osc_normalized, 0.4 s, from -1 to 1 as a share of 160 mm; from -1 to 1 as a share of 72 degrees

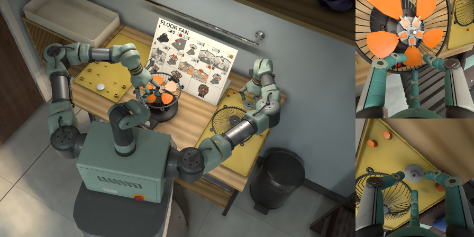R 584 -457 830, 0 0 -100, -17 -99 0, 50, tips 0 -33 147, 29 16 146, -28 16 147. L 426 15 945, -6 -36 -93, 12 -93 35, 41, tips 0 28 147, 25 -14 147, -25 -15 146. Base. Camera -461 -213 2167, 54 6 -84, 18 -98 5

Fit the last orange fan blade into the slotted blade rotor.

[0.000, 0.000, 0.000, 0.000, 0.000, 0.000, 0.29, 0.000, 0.000, 0.000, 0.000, 0.000, 0.000, 0.000, 0.000, 0.000, 0.013, 0.010, -0.088, 0.001, 0.001, -0.060, 0.42, 0.000, 0.000, 0.000, 0.000, 0.000, 0.000, 0.000, 0.000, 0.000, 0.000, 0.000, 0.000]
